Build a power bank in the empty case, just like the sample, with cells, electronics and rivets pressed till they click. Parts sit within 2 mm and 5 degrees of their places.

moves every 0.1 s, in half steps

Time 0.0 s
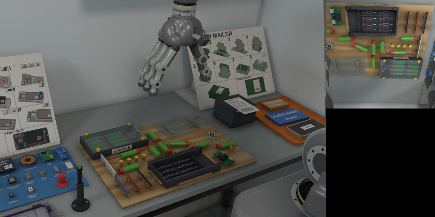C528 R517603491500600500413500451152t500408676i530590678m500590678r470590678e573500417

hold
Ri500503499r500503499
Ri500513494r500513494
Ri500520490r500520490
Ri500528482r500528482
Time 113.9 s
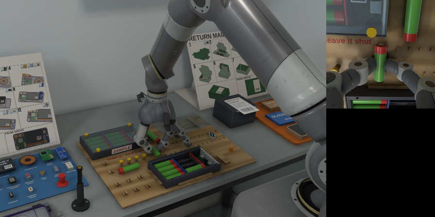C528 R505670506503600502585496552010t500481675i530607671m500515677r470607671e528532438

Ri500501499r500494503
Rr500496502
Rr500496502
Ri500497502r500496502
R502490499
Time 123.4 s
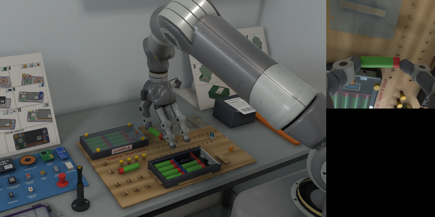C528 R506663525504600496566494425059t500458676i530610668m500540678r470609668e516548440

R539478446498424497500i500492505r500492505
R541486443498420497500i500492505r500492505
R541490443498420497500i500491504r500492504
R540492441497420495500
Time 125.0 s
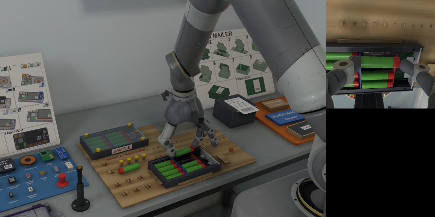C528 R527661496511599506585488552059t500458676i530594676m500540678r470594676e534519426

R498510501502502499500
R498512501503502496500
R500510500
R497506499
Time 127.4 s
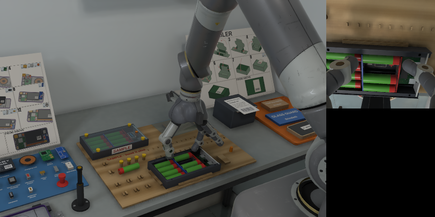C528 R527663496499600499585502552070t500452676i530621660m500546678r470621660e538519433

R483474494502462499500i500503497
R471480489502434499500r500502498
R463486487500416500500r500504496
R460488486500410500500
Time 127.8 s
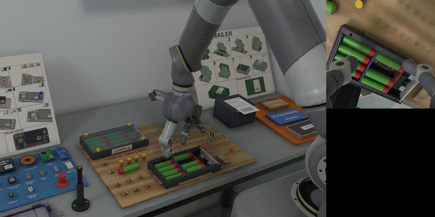C528 R520658494499600499545501589070t500452676i530624657m500546678r470622660e542516431

R460492486502410499500
R458494487502408499500
R458494487500408500500
R460496486500408500500
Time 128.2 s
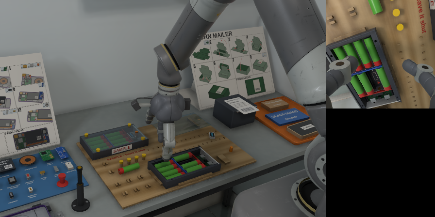C528 R510657491500600500475500597070t500452676i530624657m500546678r470622660e544515432

R460496486501408502500
R460498486501408502500
R460498486501408502500
R460500486501408502500
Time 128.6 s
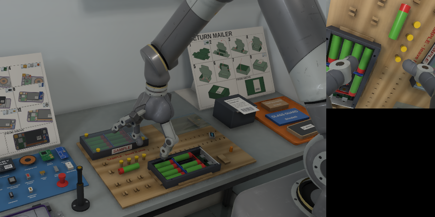C528 R502656488499600501422499563070t500452676i530624657m500546678r470622660e547515435

R460500486501410502500
R460500486501410502500
R458500487501408502500
R460502486498410501500
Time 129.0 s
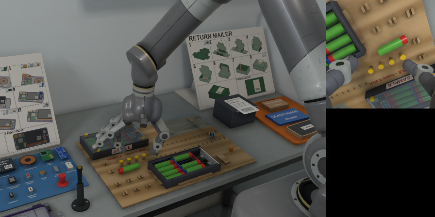C528 R493656485498600500400498496070t500452676i530624657m500546678r470622660e548517439

R465506487498422501500e496514518
R472506491499436503500
R480506493501456502500
R489506497500476500500
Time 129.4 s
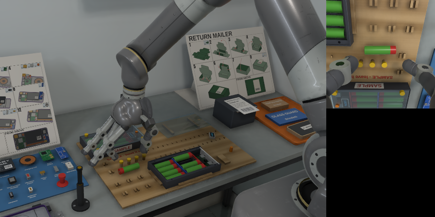C528 R486658482497600499415497447070t500452676i530624657m500546678r470622660e547520443

R497506499500490500500
R500504500
hold
hold
R501516497
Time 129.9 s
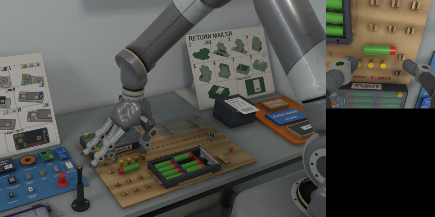C528 R486658482497600498417497445070t500452676i530624657m500546678r470622660e547521443

R503532496
R503540496
R502540499
R502532499
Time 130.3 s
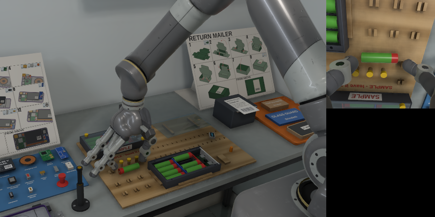C528 R487667482498600498416497445070t500452676i530624657m500546678r470622660e544524446

R500518500
R500508500
hold
hold
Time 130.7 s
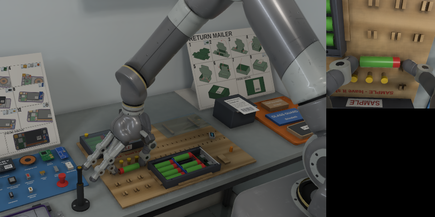C528 R487669482497600498416497445070t500452676i530624657m500546678r470622660e543526447

hold
Rt500504500m500496500r500503497
Rt500505500m500495500
Rt500505500m500495500
Rt500505500m500495500
Rt500502500
Rt500506499i500496504m500489498r500501499
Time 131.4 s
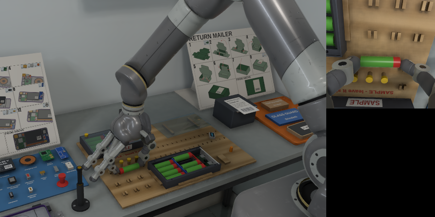C528 R487669482497600498416497445062t500456676i530624657m500542678r470621660e543526447

Rt500511498i500493506m500483496r500497503
Rt500512498i500493506m500482496r500493505
R500496500t500513497i500492506m500481496r500492506
R500482500i500492506r500492506
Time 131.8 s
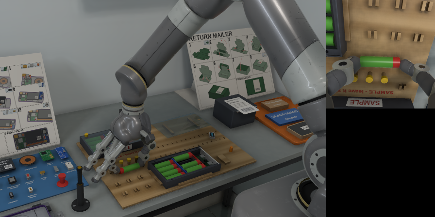C528 R487669482497600498416497445059t500457676i530618662m500540678r470615665e543526447

R502466499498502501500i500492506r500492505
R509448500498514501500i500492505r500493505
R516436505500530500500i500492505r500496503
R527448508500556500500i500492505r500496502
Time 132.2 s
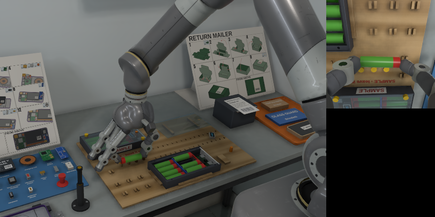C528 R488658482497600499411496455059t500458676i530607670m500540678r470607671e548519442

R536470507498578501500i500492505r500501499
R542484509498588501500
R544490510500590500500
R543494508500588500500
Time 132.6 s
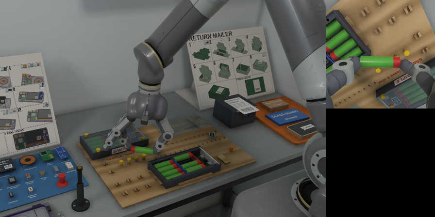C528 R497653484495600501402495519059t500458676i530600675m500540678r470603674e550514435

R542496509501588502500
R542498509501590502500
R542498509501590502500
R542500509502588499500
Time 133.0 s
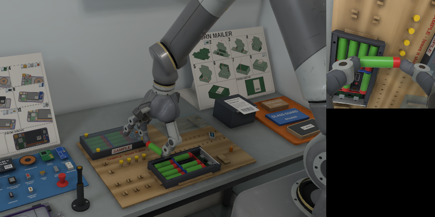C528 R507653486496600505437494578059t500458676i530599675m500540678r470603673e550511430

R544502510502588499500
R543502511502590499500
R542504509502590499500
R542508509502588499500e475506480
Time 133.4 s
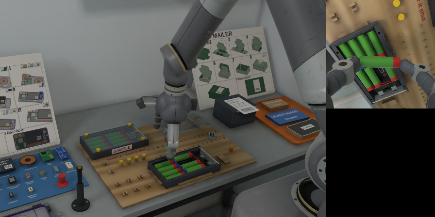C528 R515653488500600507493493600059t500458676i530599675m500540678r470603673e547511425

R542510509502588499500e471510482
R542512509502590499500
R540514510502586499500
R533516509502574499500
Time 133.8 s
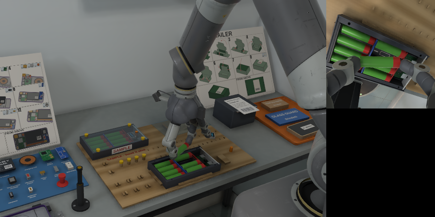C528 R526656490505600506565492576059t500458676i530599675m500540678r470603673e541513423

R527518508501558497500
R516518505501536497500
R508516502502518499500
R504510500
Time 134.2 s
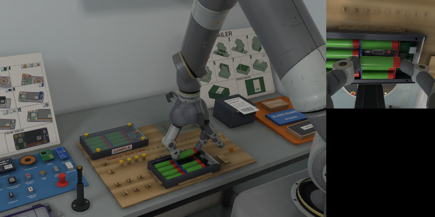C528 R530660491508600505585491552059t500458676i530599675m500540678r470603673e536517424

R502506499
R500502500
R500500500500500500500
hold
hold
